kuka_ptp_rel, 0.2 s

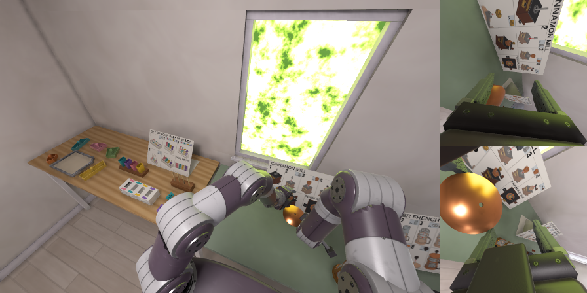R joints -7 26 34 120 33 -49 -81, 468 -233 1179, 67 -33 -66, 52 -43 74, 80. L joints -31 29 49 73 -14 -20 -73, 538 -117 1178, 60 -45 -66, 61 -29 74, 80. Torso joints 986. Base. Camera 21 31 1871, 71 28 -65, 37 -93 0

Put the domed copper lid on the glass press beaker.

R: PTP_REL {A1 -0.01, A2 -0.07, A3 0.05, A4 0.09, A5 -0.03, A6 -0.07, A7 0.06}
L: PTP_REL {A1 -0.04, A2 -0.12, A3 0.07, A4 0.08, A5 0.13, A6 -0.05, A7 -0.11}
L: GRIP(80.5)
SET_base({forward 2.7, left -2.9, turn_left -0.90})
